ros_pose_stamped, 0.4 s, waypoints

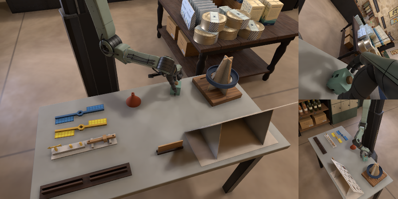R 413 303 66, 22 26 -94, -76 65 0, 79, tips 19 7 149, 30 105 150, 8 105 150, -13 49 79. Camera 1079 -274 876, -58 35 -74, 51 86 0
pose: {position: {x: 0.4134, y: 0.3031, z: 0.0657}, orientation: {x: -0.413, y: 0.894, z: 0.073, w: 0.157}}
gripper: {position: 0.0791}
thumb: {thumb_x: 0.0189, thumb_y: 0.0070, thumb_z: 0.1486}
index: {index_x: 0.0304, index_y: 0.1051, index_z: 0.1504}
middle: {middle_x: 0.0079, middle_y: 0.1052, middle_z: 0.1499}
ring: {ring_x: -0.0133, ring_y: 0.0486, ring_z: 0.0792}

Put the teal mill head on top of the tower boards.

pose: {position: {x: 0.4136, y: 0.3034, z: 0.0611}, orientation: {x: -0.413, y: 0.894, z: 0.073, w: 0.158}}
gripper: {position: 0.0737}
thumb: {thumb_x: 0.0199, thumb_y: 0.0120, thumb_z: 0.1486}
index: {index_x: 0.0304, index_y: 0.1031, index_z: 0.1504}
middle: {middle_x: 0.0079, middle_y: 0.1012, middle_z: 0.1499}
ring: {ring_x: -0.0133, ring_y: 0.0488, ring_z: 0.0787}
